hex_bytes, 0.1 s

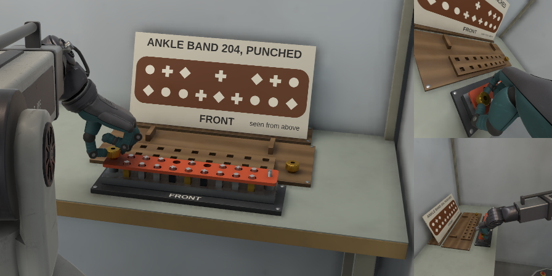R -157 557 1157, -1 100 1, 93 1 36, 4, tips 17 30 105, 18 65 105, 7 32 70, -8 29 65, -17 31 57. Base. Camera 604, 1 41 91, 100 -3 0

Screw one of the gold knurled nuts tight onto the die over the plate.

8007F980180080DAB1FFF800800800800800800800800800800800800800800800800800800
